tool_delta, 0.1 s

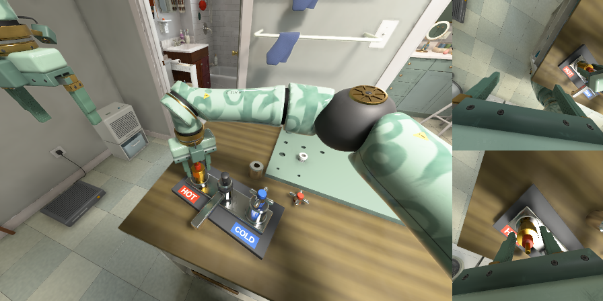R -84 354 293, 1 100 0, 91 -1 42, 49. L -339 169 284, 0 100 0, 100 0 -8, 110. Base. Camera 441, 0 69 73, 100 0 0

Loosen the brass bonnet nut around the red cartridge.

R500500500500500552500 L500500500 B500500500
